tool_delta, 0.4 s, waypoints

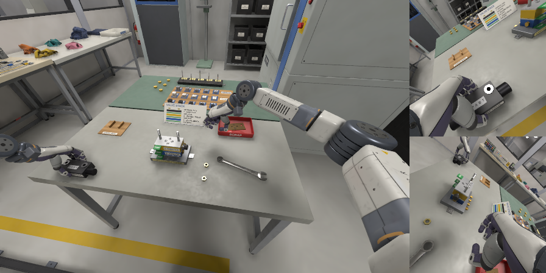R 51 440 515, 0 100 0, -95 0 31, 16, tips 17 26 106, 17 69 107, 6 44 74, -10 40 66, -21 39 60. L -521 512 365, 15 98 -11, -23 -7 -97, 51, tips 15 -15 124, 21 -82 125, 4 -81 125, -13 -80 122, -27 -81 110. Base. Head -2 43. Camera 533, 0 68 73, 100 0 0

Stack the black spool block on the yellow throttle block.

R500500499500500500499t500500500i500499500m500500500r500500499l500500499 L501501493500500499483t504456485i499526495m500515497r500506499l500503500 B500500500
